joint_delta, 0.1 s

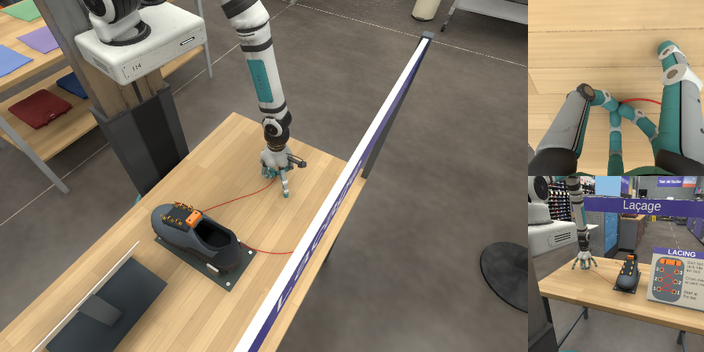R joints -16 65 100 3 15 150, 526 140 11, 1 1 -100, -73 -68 -2, 4, tips 0 -9 133, 91 -29 144, 7 8 134, -7 8 134, -90 -29 145. Torso joints 859. Base. Camera 915 -379 849, -39 46 -80, 76 65 0

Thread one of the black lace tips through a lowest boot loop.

R500501499499500501502t500499500i500500500m500502500r500502500l500500500 B500500500
